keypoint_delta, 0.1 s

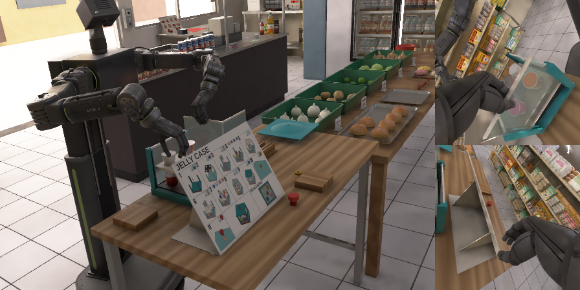R -162 469 1137, 0 100 0, 100 0 7, 20, tips 12 23 104, 18 56 105, 4 56 106, -10 56 102, -24 57 92. L -97 515 1546, 15 97 -18, 76 0 65, 0, tips 13 -34 105, 18 -47 105, 3 -45 105, -10 -42 102, -24 -43 92. Base. Camera 763, -3 37 93, 100 8 0

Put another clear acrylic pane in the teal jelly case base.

R500500500t500500500i500500500m500500500r500500500l500500500 L500542501t500491497i500506498m500502499r500501499l500500500 B500500500
